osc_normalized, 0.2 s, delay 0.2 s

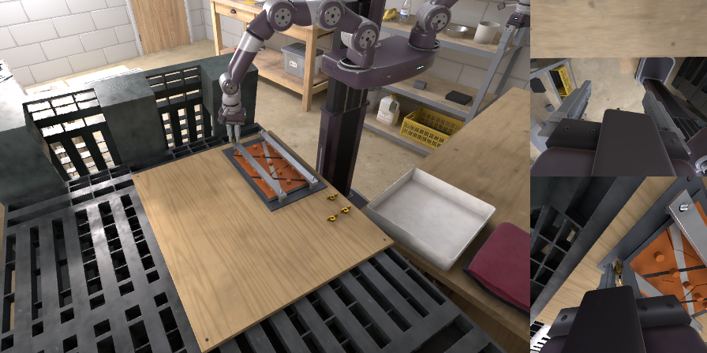R -69 -657 975, 0 0 -100, 60 80 0, 17. L 216 507 1207, 0 0 -100, 0 -100 0, 94. Base. Camera 905 -1067 1672, -66 37 -65, 50 87 -1

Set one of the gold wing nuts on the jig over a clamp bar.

[0.000, 0.000, 0.000, 0.000, 0.000, 0.000, 0.04, 0.000, 0.000, 0.000, 0.000, 0.000, 0.000, -1.00, 0.000, 0.000, 0.000]
